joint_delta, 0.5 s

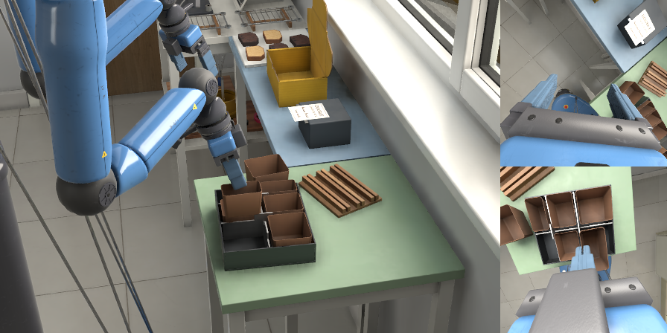R joints -32 -13 117 -16 -96 45, 370 -105 935, 26 -16 -95, -28 -96 8, 2. L joints 12 -7 125 0 -97 -166, 439 291 1006, 34 7 -94, 42 -90 8, 94. Torso joints 803. Base. Camera -137 -1320 1816, 34 77 -54, 91 -42 -3

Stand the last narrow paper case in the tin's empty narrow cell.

R390650327488487629501 B500500500
